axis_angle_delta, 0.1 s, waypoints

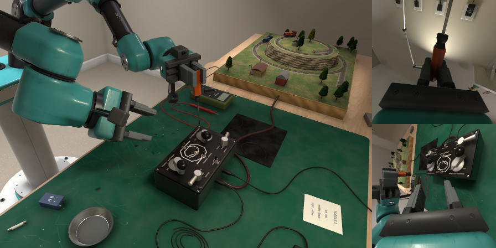R 927 -160 149, 56 66 -50, 25 -71 -66, 44. L 962 0 205, 88 -47 4, 46 88 6, 17. Camera 1196 -489 465, -37 71 -60, 87 49 4

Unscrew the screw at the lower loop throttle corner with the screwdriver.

right position: 0.0 0.0 0.0; rotation: -0.40 -0.84 0.37 0.6
left position: 0.0 -0.2 0.0; rotation: 0.21 -0.10 -0.97 5.5; gripper: 0.0
